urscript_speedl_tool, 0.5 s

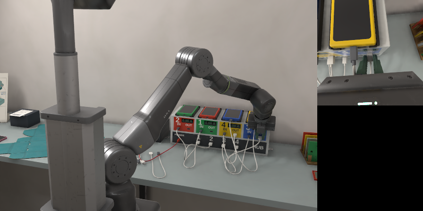R 457 539 1442, 16 85 51, 95 0 -30, 15. Base. Camera 641, 0 27 96, 100 -1 0

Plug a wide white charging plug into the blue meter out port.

speedl(in_tool([-0.001, 0.000, 0.000, 0.00, 0.00, 0.00]), a=5)
rq_move(186)
set_base([-0.001, 0.000, -0.001])
